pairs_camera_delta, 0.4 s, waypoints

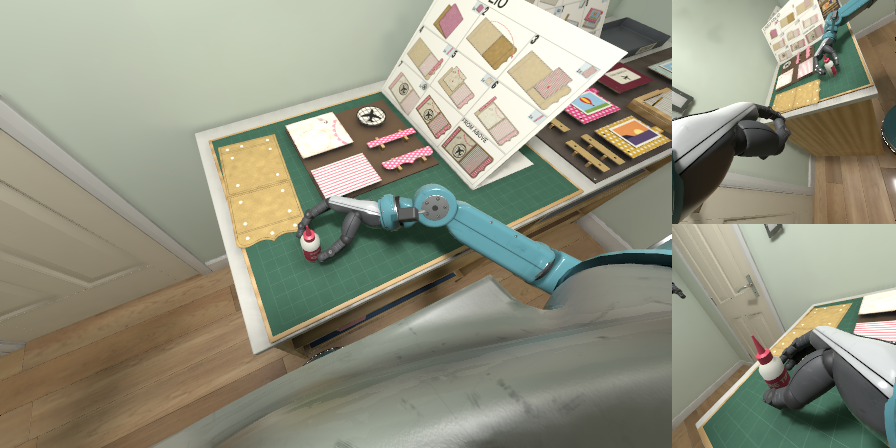R -42 36 472, -69 72 9, -65 -66 38, 45, tips 15 16 125, 21 76 125, 4 76 125. L -427 72 230, 0 50 87, -51 75 -43, 0, tips 32 -78 94, 29 -110 121, 5 -40 64. Base. Camera 480, 0 -50 -86

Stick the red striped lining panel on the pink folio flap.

R: position x=+12 y=-12 z=-2 grip=+10 thumb thumb_x=+0 thumb_y=-6 thumb_z=+0 index index_x=+0 index_y=+8 index_z=+0 middle middle_x=+0 middle_y=+8 middle_z=+0 | L: thumb thumb_x=+0 thumb_y=+0 thumb_z=+0 index index_x=+0 index_y=+0 index_z=+0 middle middle_x=+0 middle_y=+0 middle_z=+0
